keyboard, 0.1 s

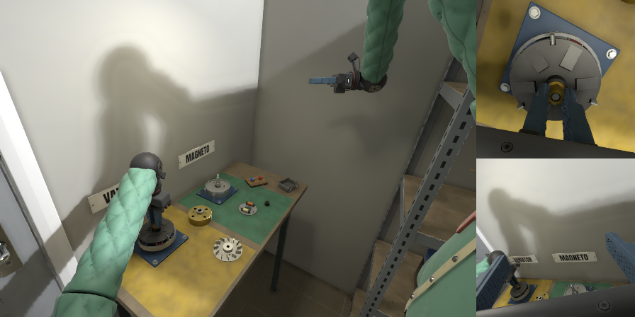R 294 106 902, -99 7 15, 16 14 98, 110. L -254 532 576, 0 100 0, 94 0 -34, 16. Base. Camera 624, 2 44 90, 100 -4 0

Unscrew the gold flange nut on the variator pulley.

L> z10
